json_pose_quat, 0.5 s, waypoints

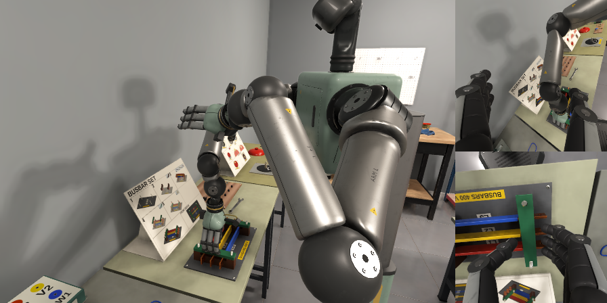R 420 -29 927, 0 2 -100, 35 94 2, 40, tips 0 -33 145, 23 25 147, 0 25 147, -23 25 147. L 434 48 1381, 37 -85 -37, -88 -21 -42, 126, tips 0 76 145, 23 -74 147, 0 -74 147, -23 -74 147. Base. Camera 395 782 1548, -2 -95 -31, -100 2 1
{"right": {"position": [0.420, -0.029, 0.927], "rotation": [0.001, -0.177, -0.984, -0.012], "gripper": 0.040, "thumb": [0.000, -0.033, 0.145], "index": [0.023, 0.025, 0.147], "middle": [0.000, 0.025, 0.147], "ring": [-0.023, 0.025, 0.147]}, "left": {"position": [0.434, 0.048, 1.381], "rotation": [0.190, 0.570, -0.601, 0.527], "gripper": 0.126, "thumb": [0.000, 0.076, 0.145], "index": [0.023, -0.074, 0.147], "middle": [0.000, -0.074, 0.147], "ring": [-0.023, -0.074, 0.147]}, "base": [0.000, 0.000, 0.000]}

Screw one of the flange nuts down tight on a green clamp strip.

{"right": {"position": [0.420, -0.028, 0.963], "gripper": 0.037, "thumb": [0.000, -0.028, 0.145], "index": [0.023, 0.026, 0.147], "middle": [0.000, 0.027, 0.147], "ring": [-0.023, 0.026, 0.147]}, "left": {"position": [0.433, 0.048, 1.381]}}
